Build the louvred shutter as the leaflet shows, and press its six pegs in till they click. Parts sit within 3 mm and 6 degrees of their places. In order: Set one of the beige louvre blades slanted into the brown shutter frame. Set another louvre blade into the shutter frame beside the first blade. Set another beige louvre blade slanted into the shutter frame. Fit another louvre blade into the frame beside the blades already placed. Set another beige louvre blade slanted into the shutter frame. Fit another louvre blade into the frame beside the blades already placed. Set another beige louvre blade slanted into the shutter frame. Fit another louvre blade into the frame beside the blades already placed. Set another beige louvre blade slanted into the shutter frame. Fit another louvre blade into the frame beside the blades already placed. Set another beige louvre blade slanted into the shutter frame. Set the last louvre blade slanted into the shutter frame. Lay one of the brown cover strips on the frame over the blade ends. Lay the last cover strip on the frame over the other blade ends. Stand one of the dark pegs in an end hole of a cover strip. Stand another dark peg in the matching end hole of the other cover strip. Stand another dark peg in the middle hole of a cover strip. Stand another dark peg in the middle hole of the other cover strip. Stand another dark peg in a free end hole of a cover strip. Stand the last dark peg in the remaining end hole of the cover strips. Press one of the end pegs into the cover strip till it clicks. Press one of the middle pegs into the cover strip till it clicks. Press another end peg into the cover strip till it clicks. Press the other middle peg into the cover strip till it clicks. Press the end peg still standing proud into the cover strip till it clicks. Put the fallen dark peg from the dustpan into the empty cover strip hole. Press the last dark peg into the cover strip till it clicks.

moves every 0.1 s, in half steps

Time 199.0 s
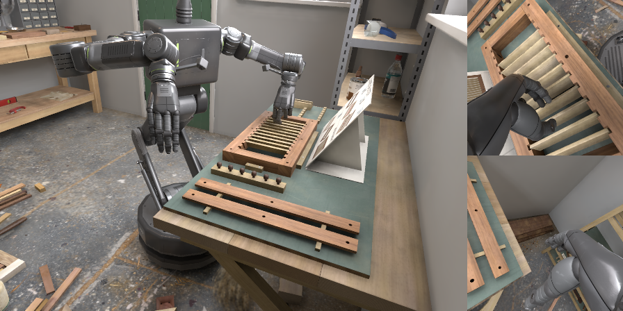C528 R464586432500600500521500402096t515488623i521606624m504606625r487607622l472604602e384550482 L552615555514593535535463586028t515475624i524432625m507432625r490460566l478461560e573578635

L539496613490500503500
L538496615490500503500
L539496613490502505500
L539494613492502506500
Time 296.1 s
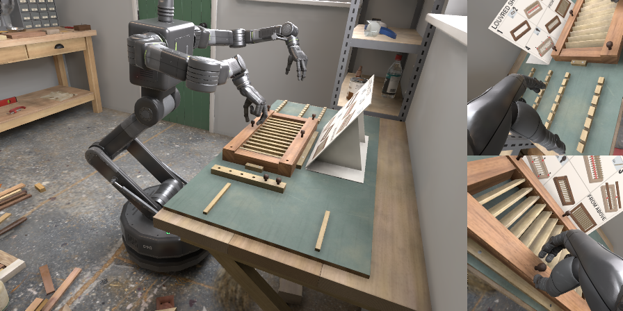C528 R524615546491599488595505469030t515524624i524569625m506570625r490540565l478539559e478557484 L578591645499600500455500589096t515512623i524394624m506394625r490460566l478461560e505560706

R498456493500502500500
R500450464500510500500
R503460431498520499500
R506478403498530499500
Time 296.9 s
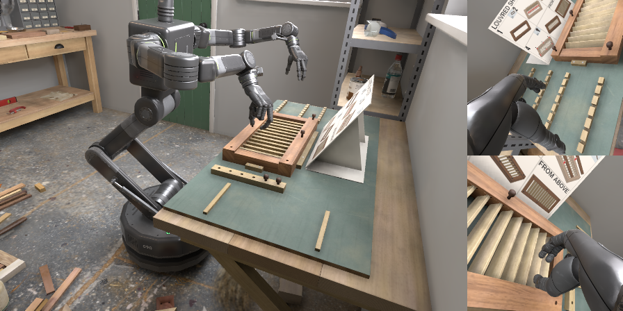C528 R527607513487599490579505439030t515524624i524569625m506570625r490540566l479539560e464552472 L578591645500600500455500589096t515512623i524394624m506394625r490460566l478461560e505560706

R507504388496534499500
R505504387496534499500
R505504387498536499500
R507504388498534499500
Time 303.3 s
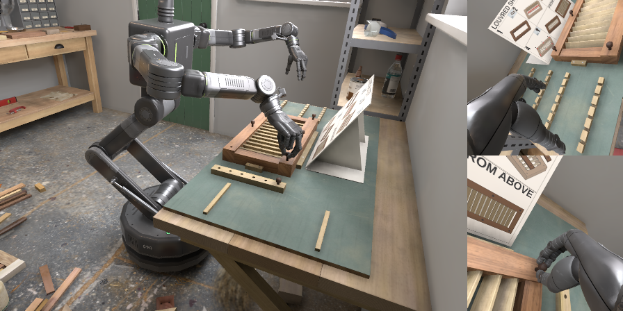C528 R549616477505600494578493438008t514533624i524555625m506557625r490543556l478542551e454557466 L578591645500600500455500589096t515512623i524394624m506394625r490460566l478461560e505560706

hold
hold
Rt501505499i499498499m500497499
Rt500502500i500499500m500499500
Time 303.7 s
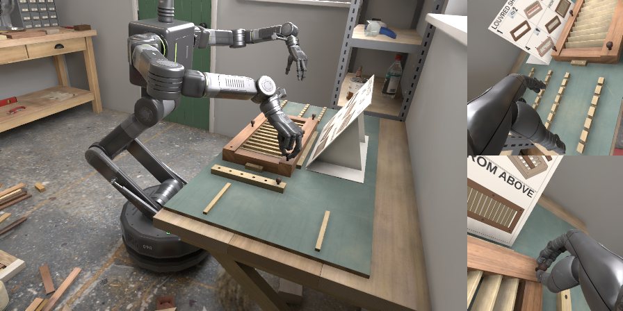C528 R550616477505600494578493438008t514533624i523555625m506557625r490543556l478542551e454558467 L578591645500600500455500589096t515512623i524394624m506394625r490460566l478461560e505560706

Rt500499500i500501500m500501500
Rt500499500i500502500m500501500
Rt500498500i500502500m500502500
R498498499t500498500i500503500m500503500
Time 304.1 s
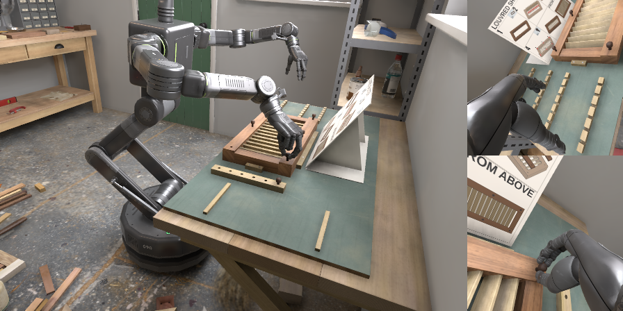C528 R550616477505600494578493438012t514531624i523557625m506559625r490543556l478542551e454558467 L578591645500600500455500589096t515512623i524394624m506394625r490460566l478461560e505560706

Rt500494500i500507500m500508500r500499501l500499501
Rt500493500i500511500m500509500r500498504l501498504
Rt501495500m500507500r500499504l500499503
Rr500498504l501498505
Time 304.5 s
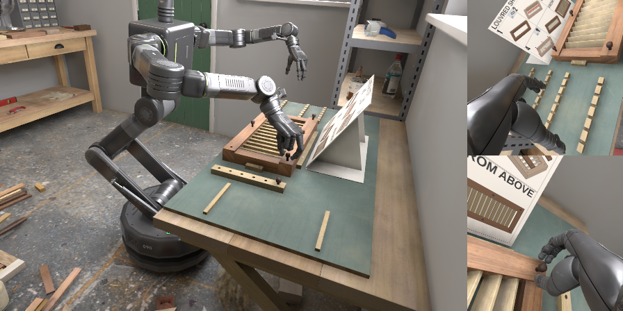C528 R550616477505600494578493438028t514525624i523567625m506568625r490541560l478540554e454558467 L578591645500600500455500589096t515512623i524394624m506394625r490460566l478461560e505560706

Rr500499505l500500503
Rr500499505l500500503
Rr500501503l500500502
Rr500500502
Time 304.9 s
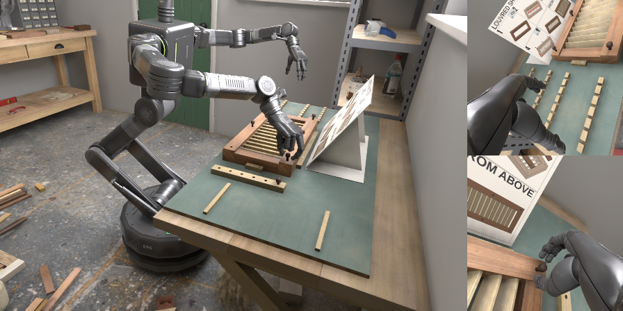C528 R550616477505600494578493438030t515524624i524569625m506569625r490540565l478540558e454558467 L578591645500600500455500589096t515512623i524394624m506394625r490460566l478461560e505560706

R498494499l501500501
R498478499l501500501
R497458497500502500500
R493452485499512504500l500499501
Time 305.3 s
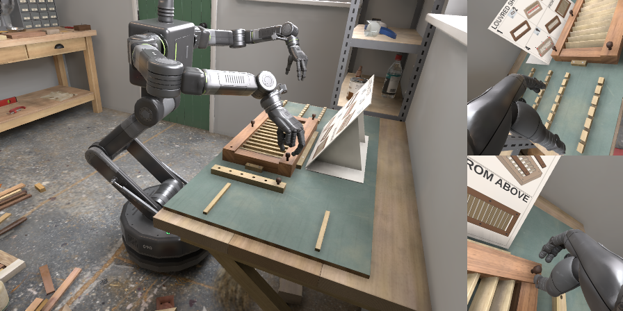C528 R549611476504600494577493437030t515524624i524569625m506569625r490540566l479540559e454556466 L578591645500600500455500589096t515512623i524394624m506394625r490460566l478461560e505560706

R487460470500522506500
R485478459499530508500
R482496449499534510500
R482506447498536512500
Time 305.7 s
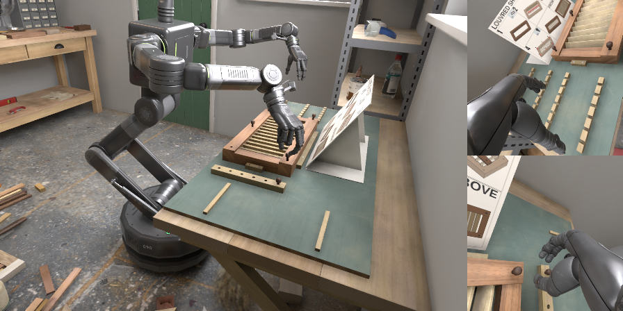C528 R546608467496600493562497422030t515524624i524569625m506569625r490540566l478539560e455554467 L578591645500600500455500589096t515512623i524394624m506394625r490460566l478461560e505560706

R482506449496536511500
R481506451497536509500
R480508449499534510500
R482520449499534510500
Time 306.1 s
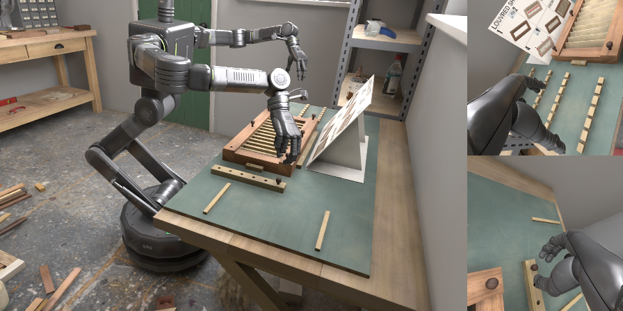C528 R542610457487599494541500409030t515524624i524569625m506569625r490540566l478539560e459554469 L578591645500600500455500589096t515512623i524394624m506394625r490460566l478461560e505560706

R484530454497530509500
R488540468497522508500
R494540487
R497524497
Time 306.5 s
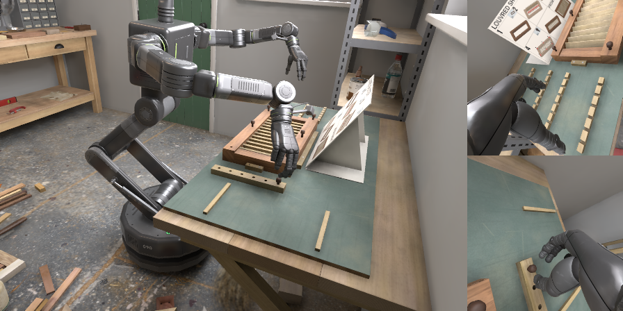C528 R540618451482598495529501404030t515524624i524569625m506569625r490540566l478539560e463557471 L578591645500600500455500589096t515512623i524394624m506394625r490460566l478461560e505560706

R497508501
R497498501
hold
hold
R498510499t500504500i500496500m500495500
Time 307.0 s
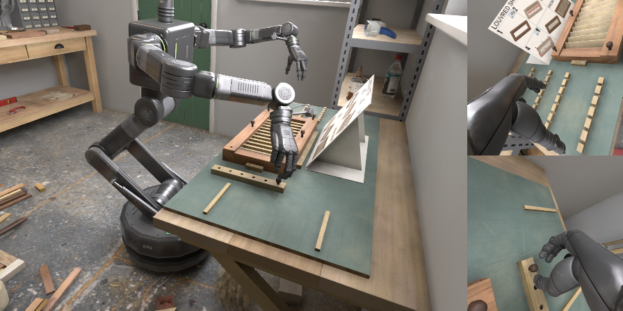C528 R540618451482598495529500404030t515524624i524569625m506569625r490540566l478539560e462558471 L578591645500600500455500589096t515512623i524394624m506394625r490460566l478461560e505560706

R498522499
R497530501i500496500m500495500
R499526502t500503500i500496500m500495500
R497516501501502498500t500503500i500496500m500495500
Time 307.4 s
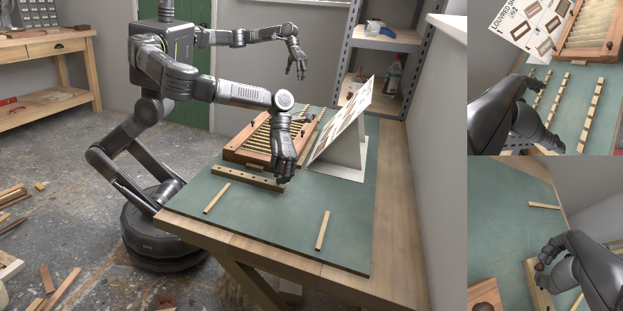C528 R540624451482598495529500404020t515528624i524564625m506563625r490540566l478539560e463560472 L578591645500600500455500589096t515512623i524394624m506394625r490460566l478461560e505560706

R498504499t500503500i500496500m500495500
Rt500503500i500496500m500495500
Rt500503500i500496500m500495500
Rt500504500i500496500m500495500
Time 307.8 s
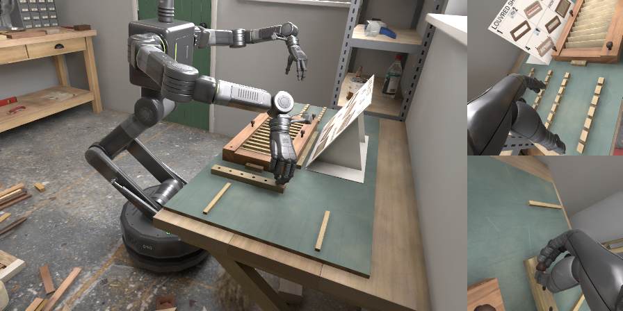C528 R540625451483598495528500404011t515531624i524559625m506557626r490540566l478539560e463560472 L578591645500600500455500589096t515512623i524394624m506394625r490460566l478461560e505560706

Rt500499500i500495500m500500499
Ri500495500m500500499
Rt500504499i500499500m500497499
Rt501511498i499499499m500494499r500500498l501501498
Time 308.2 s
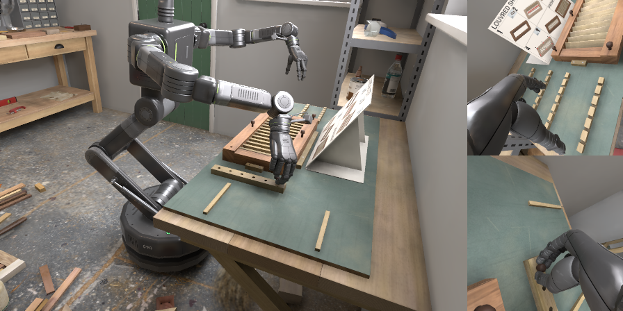C528 R540624451483598495528500404011t515530624i524556626m506557625r490540566l478539560e463560472 L578591645500600500455500589096t515512623i524394624m506394625r490460566l478461560e505560706

R497494501t501509498i499500499m500496499r500500497
R497474501i499498498m500496498r500500497l501500497
R497450501t500506499i499496499m500495498r500500497l500500498
R494426506498496499500r500500497l500500498
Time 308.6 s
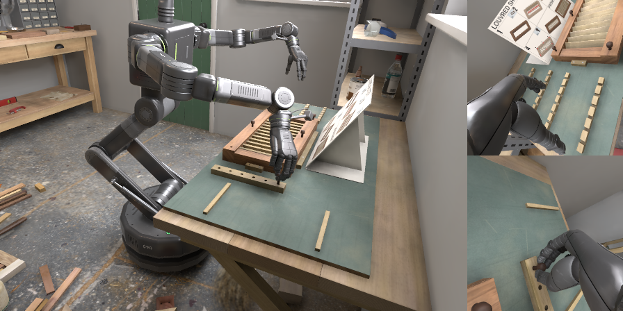C528 R540620451483598495528500404009t516533624i523557625m507556626r490540563l479539557e462558471 L578591645499600500455500589096t515512623i524394624m506394625r490460566l478461560e505560706

R483418518498492499500t499506498r500500497l500500498
R462438542499484497500
R444466565501476498500t500508498r500501498l500501498
R432488580499470497500t500509498
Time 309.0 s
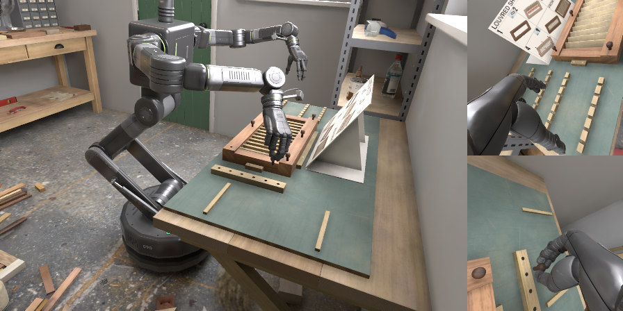C528 R535608457485599493536499407009t516532624i523556626m507555626r490540560l479540555e454553466 L578591645499600500455500589096t515512623i524394624m506394625r490460566l478461560e505560706

R431494584499468497500m499494497r500501498l500501498e439492475
R431498582499468497500t500509497i500497498r500501498l500501498e442494478
R431498582501468498500e450498485
R431500584501468498500r499501498e452500486
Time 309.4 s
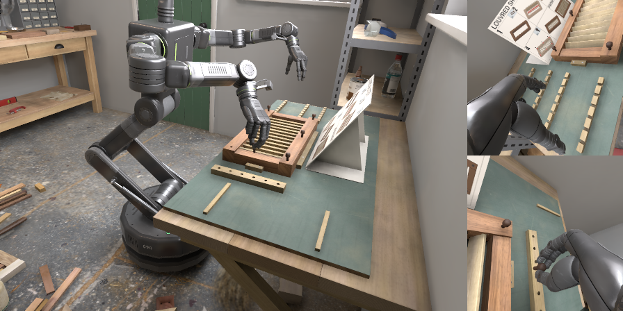C528 R520607476489599488559496419008t516533624i524557625m506555626r490541557l478541552e442552462 L578591645499600500455500589096t515512623i524394624m506394625r490460566l478461560e505560706

R429498583501468496500
R429502581501468498500
R435502577499470497500r500502499l500500499
R453514556499478497500
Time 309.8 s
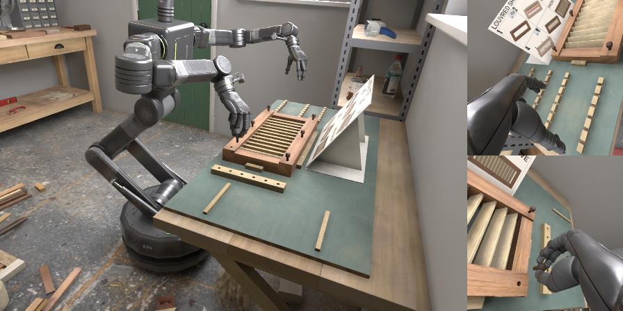C528 R506607493495599485575494434008t516533624i524556625m506555626r490542556l478542551e434553460 L578591645499600500455500589096t515512623i524394624m506394625r490460566l478461560e505560706

R472522533500488500500
R487516514
R496506505502498501500
hold
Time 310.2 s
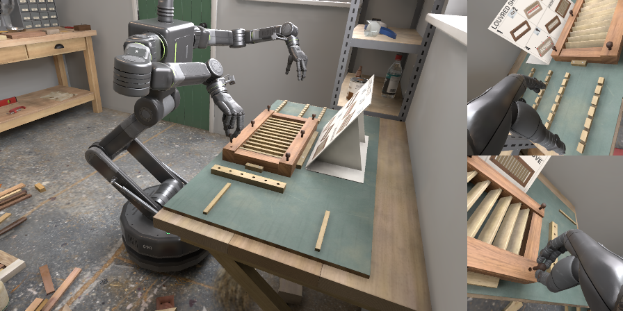C528 R503610497496599485579494438008t516533624i524556625m506555626r490543556l478541551e433554460 L578591645500600500455500589096t515512623i524394624m506394625r490460566l478461560e505560706

hold
hold
R499500497501500503500
R501504496502500507500
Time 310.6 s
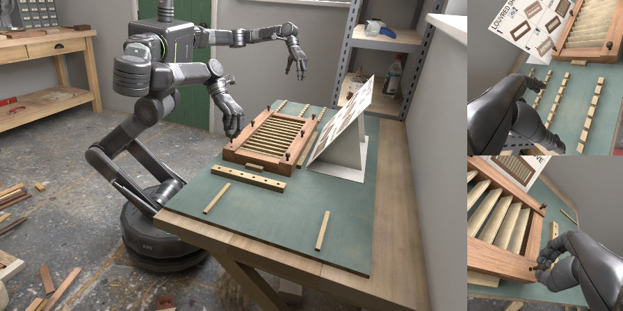C528 R503611497496599486579495439008t516533624i524556625m506555626r490543556l478541551e433554460 L578591645500600500455500589096t515512623i524394624m506394625r490460566l478461560e505560706

R503508497505500510500
R503510497505500510500
R501510496506500508500
R501510496502500505500
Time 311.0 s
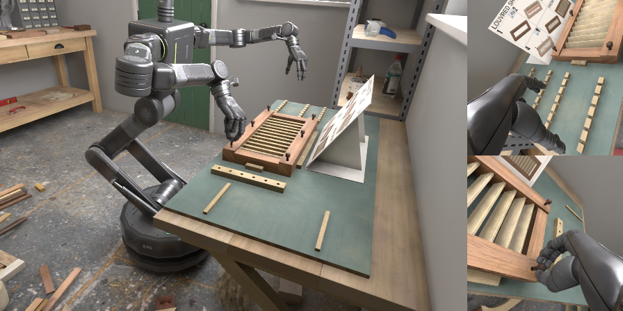C528 R503613497488599489579503439008t516533624i524556625m506555626r490543556l478541551e434554460 L578591645500600500455500589096t515512623i524394624m506394625r490460566l478461560e505560706

R498512499
R497512501
R497508501
R498504499t499508498m500493496
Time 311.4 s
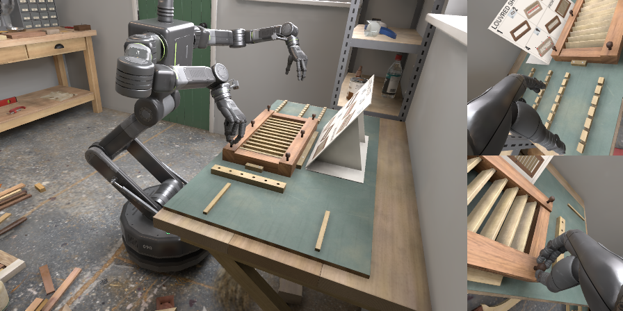C528 R503615497488599489579503439008t516533624i524556625m506555626r490543556l478541551e435555460 L578591645500600500455500589096t515512623i524394624m506394625r490460566l478461560e505560706

R498502499
hold
hold
hold
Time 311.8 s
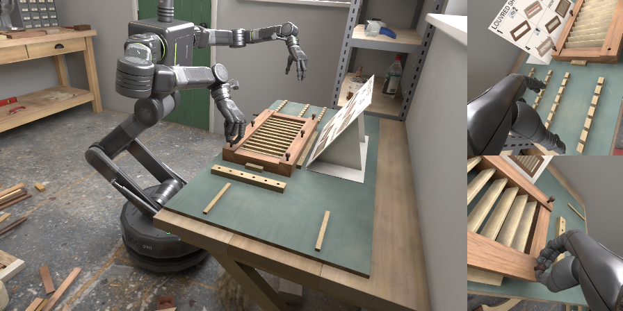C528 R503616497488599489579503439008t516532624i524556625m507555625r490543556l478541551e435555460 L578591645500600500455500589096t515512623i524394624m506394625r490460566l478461560e505560706

Ri499499500
hold
Rt499508498m499494497
Rt500504499i500499500m500497499
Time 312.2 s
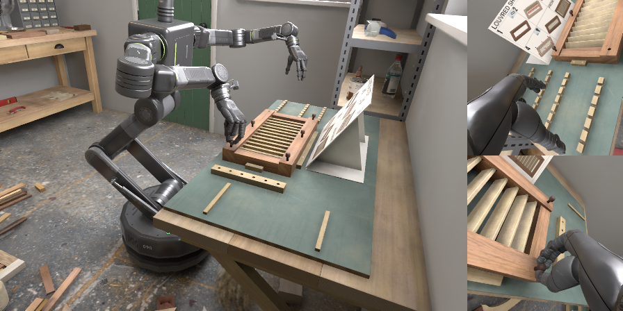C528 R503616497488599489579503439008t516532624i523557625m506555625r490543556l478541551e435555460 L578591645500600500455500589096t515512623i524394624m506394625r490460566l478461560e505560706

Rt500499500i501500500m501500500
Ri500501500m500501500
Rt500498500i500502500m500502500
Rt500498500i500503500m500503500
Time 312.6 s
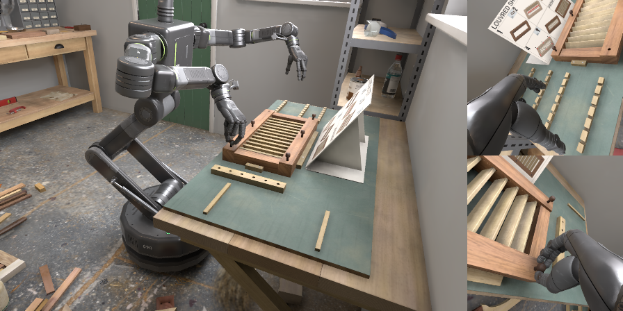C528 R503616497488599489579503439013t516530624i524558625m507557626r490543556l478541551e435555460 L578591645500600500455500589096t515512623i524394624m506394625r490460566l478461560e505560706

Rt500496500i500504500m500504500
Rt500492500i500509500m500512500r500498504l501499504
Rt499495500i500509500r500499503l500499503
Rt499498500r500498507l501498506
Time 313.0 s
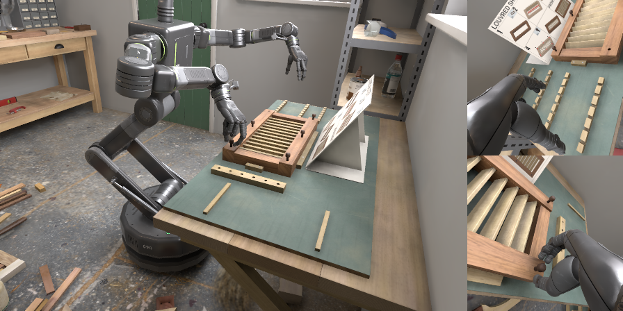C528 R503616497488599489579503439029t515523624i524567625m507568625r490542559l478540554e435555460 L578591645500600500455500589096t515512623i524394624m506394625r490460566l478461560e505560706

Rr500499504l500499503
Rr500500504l500500503
Rr500500502l500500502
Rm499500500r500500502
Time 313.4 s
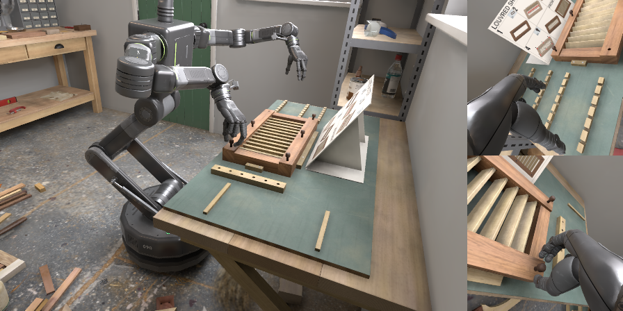C528 R503616497488599489579503439030t515524624i524569625m507569626r490541564l478539558e435555460 L578591645500600500455500589096t515512623i524394624m506394625r490460566l478461560e505560706

hold
R498486499r500500502l501500501
R498472499r500499501l501500501
R497460501r500499501
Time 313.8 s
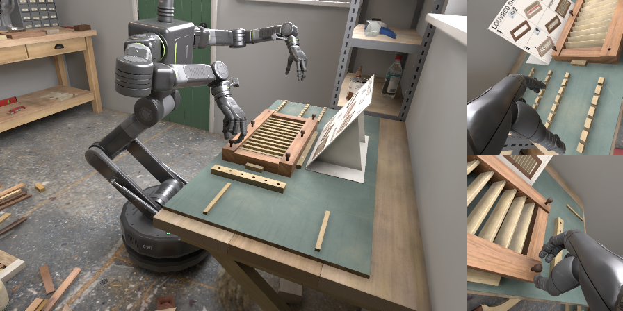C528 R503612496488599489579503439030t515524624i524569625m506569626r490541566l479539559e435555460 L578591645500600500455500589096t515512623i524394624m506394625r490460566l478461560e505560706

R497454501
R497454501
R500458500
R498474499
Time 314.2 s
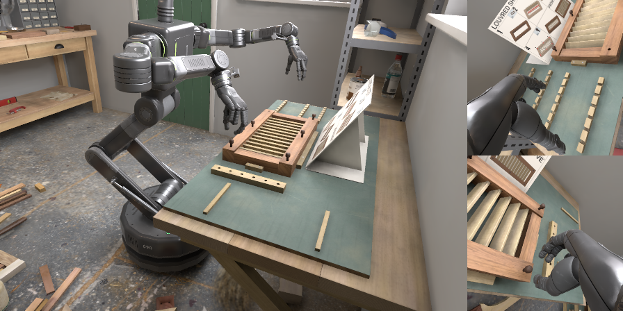C528 R503604497488599489579503439030t515524624i524569625m506569626r490540566l479539559e434552460 L578591645500600500455500589096t515512623i524394624m506394625r490460566l478461560e505560706

R498488499
hold
hold
hold
